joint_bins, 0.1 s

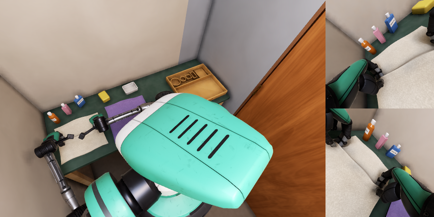R joints 65 4 -85 80 23 -77 79, 505 114 16, 1 1 -100, 100 2 1, 2, tips 16 43 121, 23 61 125, 6 60 123, -10 42 56, -22 42 51. L joints 17 28 -2 96 30 -69 -2, 545 311 16, 1 -1 -100, -99 12 -1, 3, tips 16 -43 121, 23 -62 125, 6 -59 124, -10 -42 56, -22 -41 51. Torso joints 283. Base. Camera -41 124 940, 38 -37 -85, -64 -77 4

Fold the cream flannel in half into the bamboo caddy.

129 129 129 131 129 125 127 0 128 128 128 128 128 128 128 128 128 128 128 128 128 128 128 129 129 128 130 129 125 129 0 128 128 128 128 128 128 128 129 128 128 128 128 128 128 128 128 128 128 128
